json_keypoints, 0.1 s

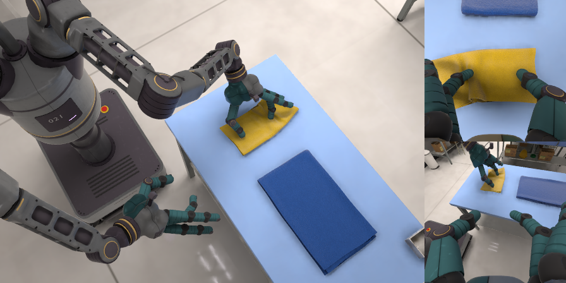R 680 231 1015, -23 81 -54, 96 28 0, 81, tips 0 -56 232, 37 164 206, 0 53 235, -37 164 206. L 548 660 810, 59 1 -81, 1 -100 -1, 120, tips 0 74 231, 37 -159 211, 0 -74 234, -37 -164 207. Camera 1093 176 2396, -34 17 -93, 54 84 -5
{"right": {"points": [708.5, 134.6, 1080.4, 631.9, 217.1, 1015.0, 728.8, 245.3, 1015.0], "thumb": [0.0, -55.9, 231.9], "index": [36.8, 164.3, 206.4], "middle": [0.0, 53.4, 234.6], "ring": [-36.8, 164.2, 206.4]}, "left": {"points": [477.4, 659.1, 907.1, 548.3, 590.3, 809.5, 547.5, 729.9, 810.4], "thumb": [0.0, 74.2, 230.9], "index": [36.8, -159.3, 211.0], "middle": [0.0, -73.7, 233.6], "ring": [-36.8, -163.7, 207.0]}}

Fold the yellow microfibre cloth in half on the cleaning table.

{"right": {"points": [708.6, 134.7, 1080.3, 631.9, 217.2, 1014.9, 729.1, 245.4, 1014.8], "thumb": [0.0, -56.0, 231.8], "index": [36.9, 164.1, 206.8], "middle": [0.0, 53.1, 234.6], "ring": [-36.9, 164.2, 206.5]}, "left": {"points": [477.4, 659.9, 903.1, 547.5, 625.7, 806.0, 547.1, 693.0, 805.3], "thumb": [0.0, 41.9, 227.9], "index": [36.9, -153.2, 216.1], "middle": [0.0, -25.8, 226.5], "ring": [-36.9, -153.4, 215.3]}}
